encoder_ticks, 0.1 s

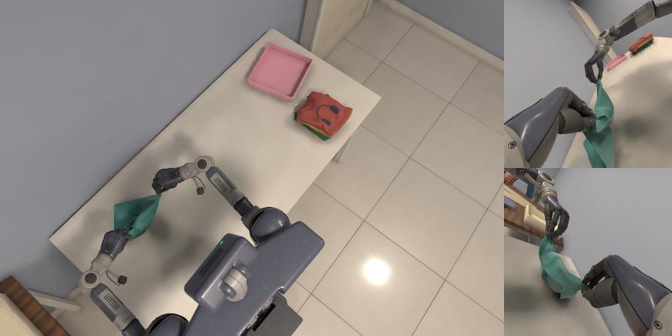R joints 29 28 -25 75 73 -69 -69, 575 -117 189, 28 44 -86, 45 73 52, 0, tips 16 42 122, 21 56 125, 4 53 124, -12 50 121, -28 53 109. L joints 45 28 -46 80 83 -71 -71, 525 105 189, 21 -47 -86, -34 79 -52, 0, tips 16 -41 126, 22 -50 126, 4 -51 127, -12 -47 121, -28 -49 109. Torso joints 668. Base. Camera -78 91 1747, 26 -32 -91, -74 -67 2
2376,2368,1767,2900,2880,1260,1264,0,16,42,122,21,56,125,4,53,124,-12,50,121,-28,53,109,2556,2368,1527,2964,2989,1238,1242,0,16,-41,126,22,-50,126,4,-51,127,-12,-47,121,-28,-49,109,668,0,0,2048

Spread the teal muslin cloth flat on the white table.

2401,2354,1784,2955,2923,1196,1268,0,16,48,120,21,51,123,4,53,124,-12,50,121,-28,53,109,2578,2363,1553,2999,3024,1211,1253,0,16,-59,120,21,-42,123,4,-44,124,-12,-47,121,-28,-50,109,668,0,0,2048
